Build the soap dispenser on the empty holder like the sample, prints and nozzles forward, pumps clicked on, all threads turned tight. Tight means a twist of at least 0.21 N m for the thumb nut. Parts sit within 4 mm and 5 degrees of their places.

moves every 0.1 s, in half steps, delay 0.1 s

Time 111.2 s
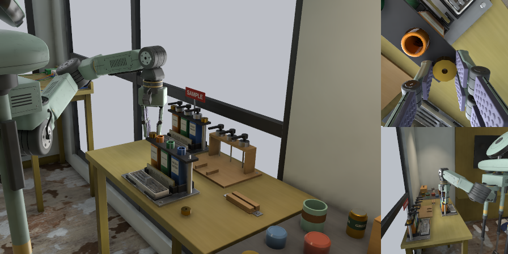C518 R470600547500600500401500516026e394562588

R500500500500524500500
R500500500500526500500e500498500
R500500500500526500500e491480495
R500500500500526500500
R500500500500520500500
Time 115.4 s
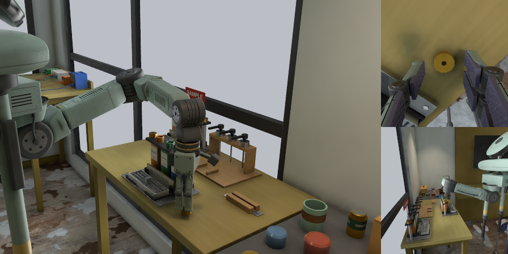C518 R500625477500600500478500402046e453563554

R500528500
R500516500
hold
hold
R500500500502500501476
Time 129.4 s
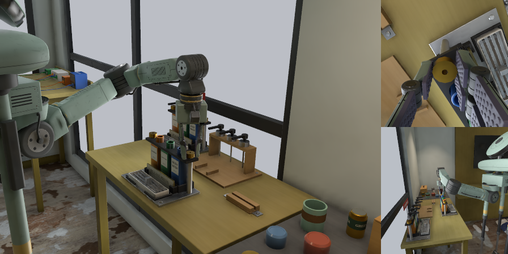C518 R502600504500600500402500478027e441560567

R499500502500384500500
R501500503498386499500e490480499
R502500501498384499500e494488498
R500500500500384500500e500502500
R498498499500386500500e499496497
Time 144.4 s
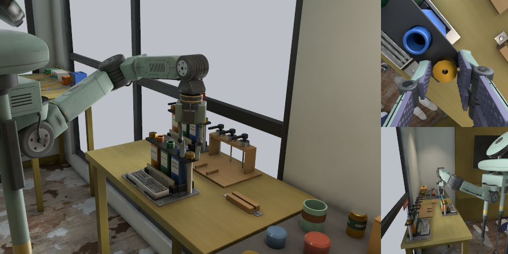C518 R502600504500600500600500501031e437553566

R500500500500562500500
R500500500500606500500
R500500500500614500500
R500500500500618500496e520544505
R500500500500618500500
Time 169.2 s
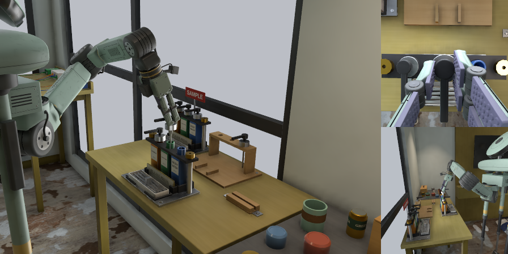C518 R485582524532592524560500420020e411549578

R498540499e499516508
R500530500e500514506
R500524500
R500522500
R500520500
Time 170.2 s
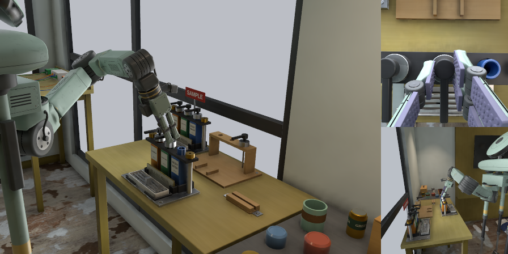C518 R485594524534591525560500420020e412554581

R501516503
R500506500
R500500500
R500496500
R500494500
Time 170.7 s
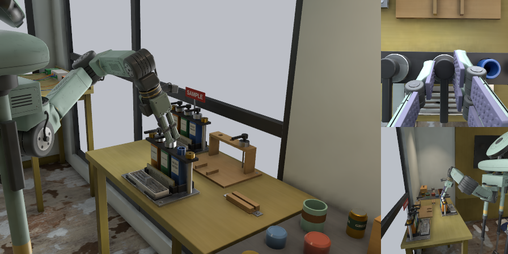C518 R485594524532592524560500420020e412554580

hold
hold
R500498500500500500510
R500500500
hold
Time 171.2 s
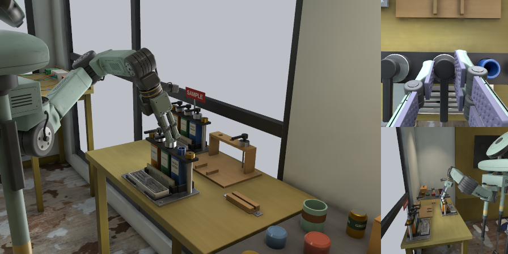C518 R485594524532592524560500420025e412554580

R500504500
hold
hold
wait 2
R500482500
R500464500
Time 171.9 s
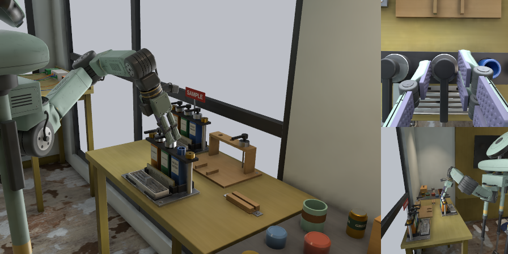C518 R485594524532592524560500420031e412554580

R504454501
R513458505500500500509
R536468513
R560480523e529500489
R582492531e541506487
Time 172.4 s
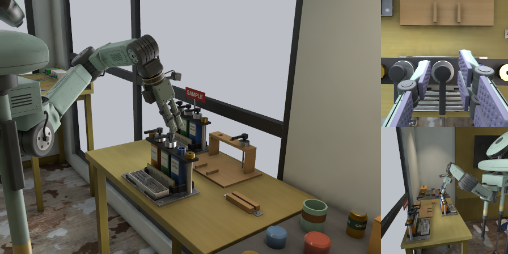C518 R488585525532592523560500420035e412550578

R595500536e546510484
R602504536e549510481
R604508537e550512479
R603510539e553514476
R605510539
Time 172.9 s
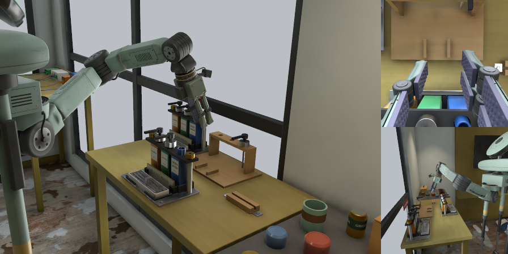C518 R515585536531592523560500420040e428553572

R604510537
R602514536501502496500
R594518535
R580522531
R558526521
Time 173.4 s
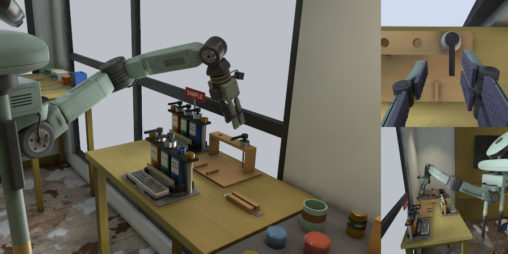C518 R539587545531592523559500420040e440556565

R536526513
R515516505
hold
hold
hold
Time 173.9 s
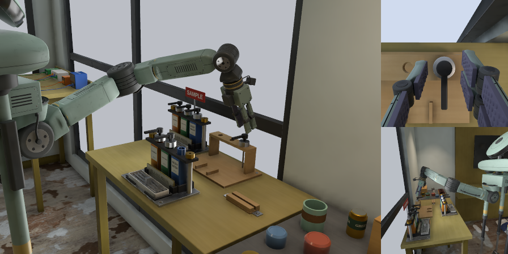C518 R547592548532592523559500419040e445559562

R500514500
R500526500
R500534500
R500532500
R498530499
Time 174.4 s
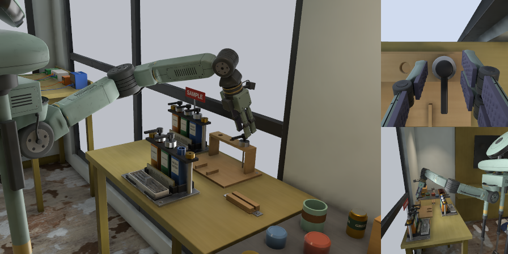C518 R547597548532592524559500419040e445561564

R498526499
R500516500
hold
hold
R500500500502500501472
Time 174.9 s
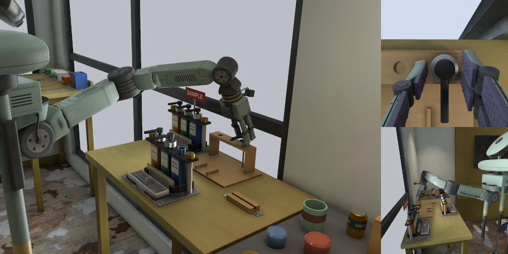C518 R547602548533592523559500419040e444564565

hold
hold
hold
hold
hold
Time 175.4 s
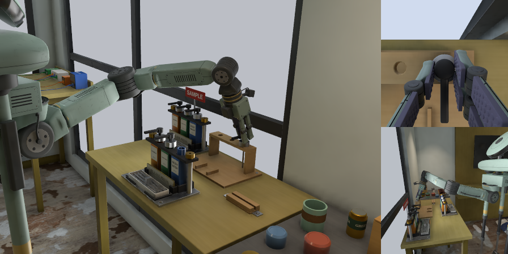C518 R547602548532592524559500419021e444563565

hold
hold
hold
hold
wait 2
R500480500
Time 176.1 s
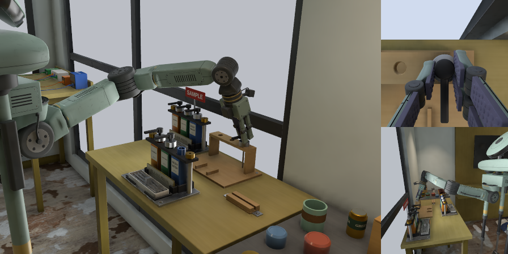C518 R547602548532592524559500419020e444563565

R500458500
R501434498
R500422500
R500414500
R496418499
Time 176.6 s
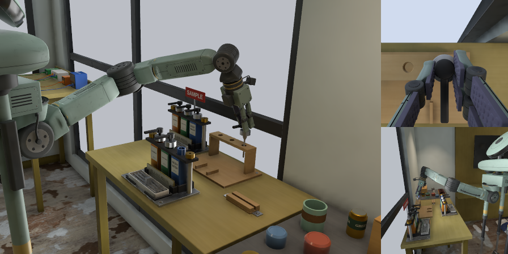C518 R547590548532592524559500419020e445558561

R486434491
R471450479
R447462464
R426468451e462480525
R412474443
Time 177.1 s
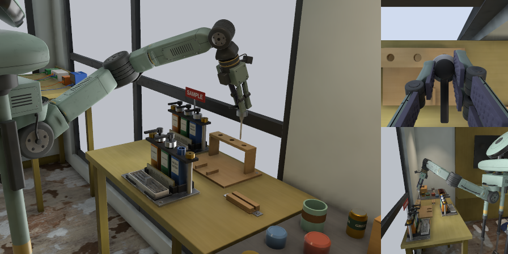C518 R541573543533591524559500419020e442549559

R407478439
R405482439
R404482436
R404484436
R406486437e472484507
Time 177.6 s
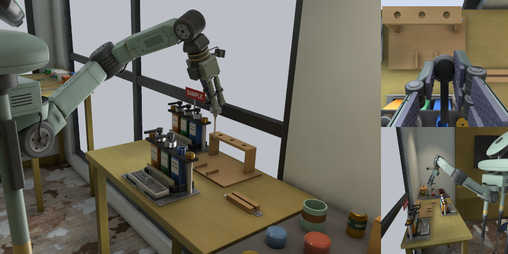C518 R517567527533591525559500419020e430543565

R411492441
R419500448
R441510462
R464518475
R485516488
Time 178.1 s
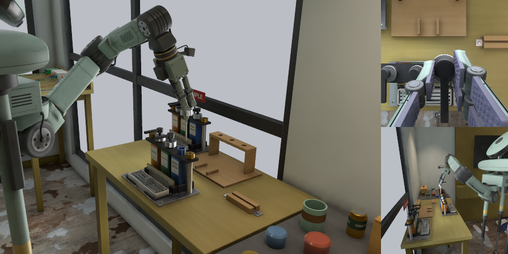C518 R496566513533591525559500419020e424539566

R495506496
hold
hold
R502518501
R502536501
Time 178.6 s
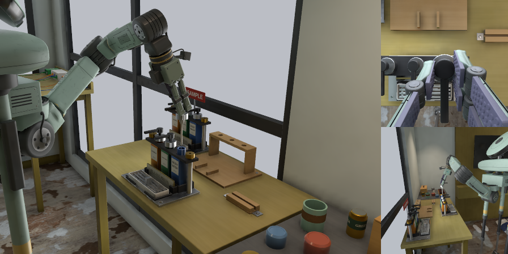C518 R494568512532591524559500419020e423540566

R502556501
R500568500e506530519
R500574500
R500568500
R500554500
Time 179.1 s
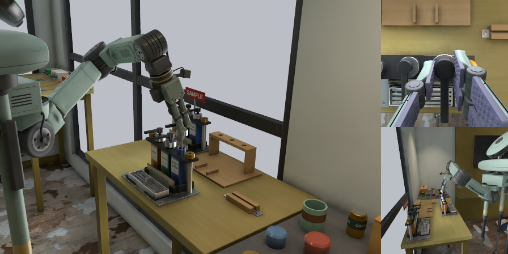C518 R494583512532591524559500420020e425545570

R500540500
R499530502
R500524500
R500522500
R500520500
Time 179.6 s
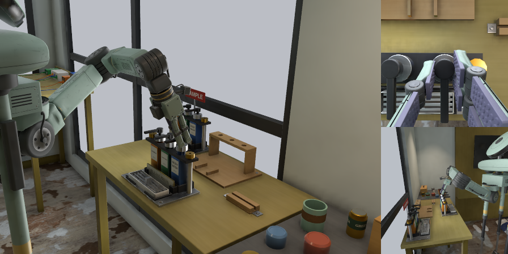C518 R494593512532591524559500419020e425549572

R499520502
R501526503
R501528503
hold
hold
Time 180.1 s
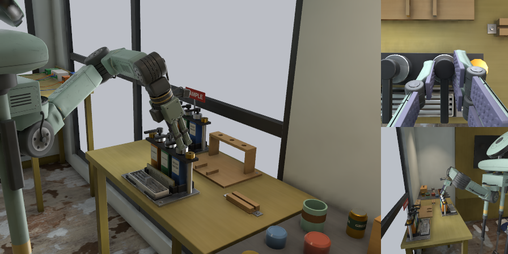C518 R494595512534591525559500420020e425549572

R499516502
R499506502
R499500502
R497494501
hold
R500494500
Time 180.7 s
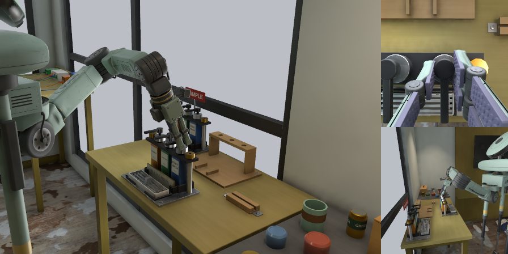C518 R494594512532591524559500419020e425549572

hold
hold
R500498500500500500510
R500500500
hold
hold
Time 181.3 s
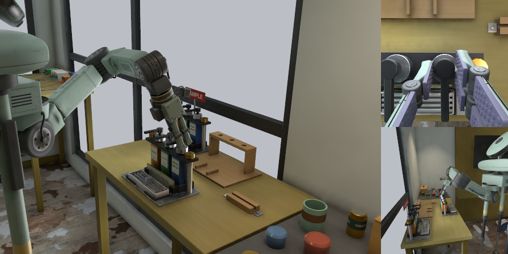C518 R494594512532592524559500419029e425549572

hold
hold
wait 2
R500486500e503502499
R500470500
R498450499
